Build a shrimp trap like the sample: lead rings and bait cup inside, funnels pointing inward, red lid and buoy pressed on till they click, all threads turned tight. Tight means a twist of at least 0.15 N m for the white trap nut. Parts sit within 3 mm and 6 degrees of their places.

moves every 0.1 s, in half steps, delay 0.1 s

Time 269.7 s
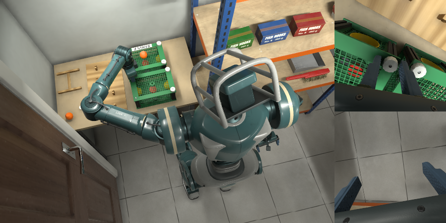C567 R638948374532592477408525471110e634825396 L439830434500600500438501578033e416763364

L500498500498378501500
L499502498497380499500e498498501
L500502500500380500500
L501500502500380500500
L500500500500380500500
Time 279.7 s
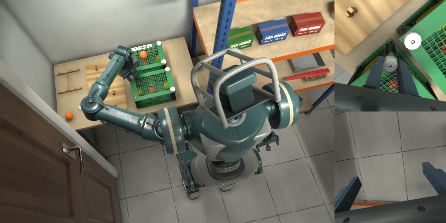C567 R638948374532592478408525471110e634825396 L439830434501600499580500560024e416762364

L501500502503620501500
L501500502502604499510
L501500502502526499509e498498501
L501500502500440500500
L500500500500398500500
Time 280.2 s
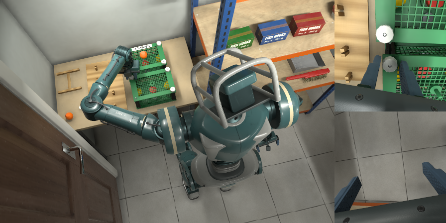C567 R638948374532592477408525471110e634825396 L439830434500600499598500520033e416762364

L499502498500390500500e498498501
L499500498500388500500
L500498500500388500500
L500500500497388499500
L500502500497390499500e500498504
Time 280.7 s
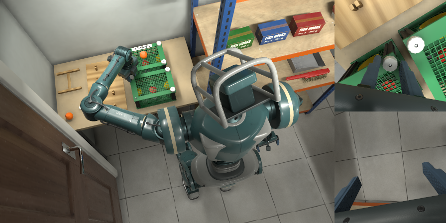C567 R638948374532592477408525471110e634825396 L439830434500600499533500595033e416763364

L500500500500390500500
L500498500500390500500
L500500500498388501500e498498501
L500500500498388501500
L501500502500390500500
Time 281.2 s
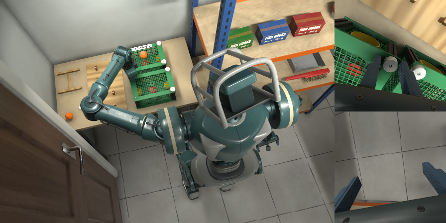C567 R638948374532592477408525471110e634825396 L439830434500600499436501577033e416762364

L500500500500390500500e498500501
L500500500500390500500
L500500500499390498500
L499500498497388499500e498498501
L500500500498388501500
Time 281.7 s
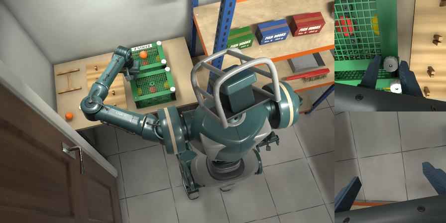C567 R638948374532592477408525471110e634825396 L439830434501600499401500485033e416763364

L501500502500390500500
L500500500500390500500e498498501
L499500498500390500500
L500500500500390500500
L500500500498388501500
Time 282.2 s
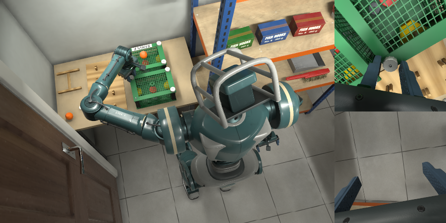C567 R638948374532592477408525471110e634825396 L439830434500600500462500408033e416763364

L500500500498396501500e499498503
L500500500500434500500
hold
L500500500
hold
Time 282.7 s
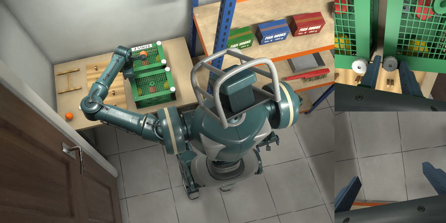C567 R638948374532592477408525471110e634825396 L439830434500600499511499401033e416762364

L500500500500508500488
L500500500500548500500
L499500498502590499500
L499500498502610499500e497496499
L500500500500614500500
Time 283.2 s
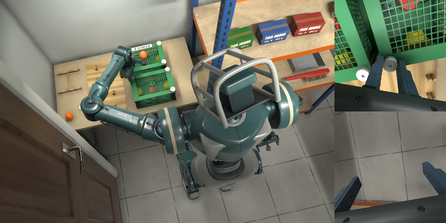C567 R638948374532592477408525471110e634825396 L439830434501600500457500410024e415762363

L500500500500616500500
L500500500500616500500
L500500500503616501500e498498501
L500500500503616501500
L500500500500616500500
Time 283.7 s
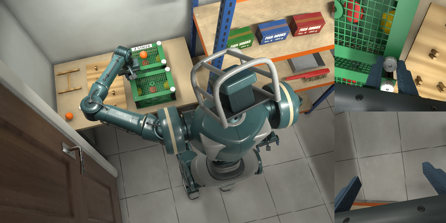C567 R638948374532592477408525471110e634825396 L439830434500600500400500494024e415762363

L500500500500614500500e499498503
L500500500500616500500
L500500500500616500500
L500500500502614499500e498498501
L500500500502616499500
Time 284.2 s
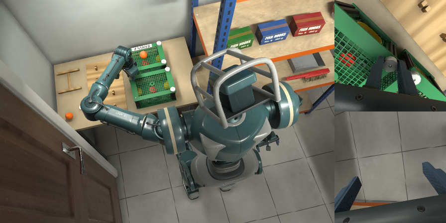C567 R638948374532592477408525471110e634825396 L439830434501600499447501585024e416762364

L500500500501616502500
L500500500501608502500
L502500499500568500500
L500500500500526500500
hold
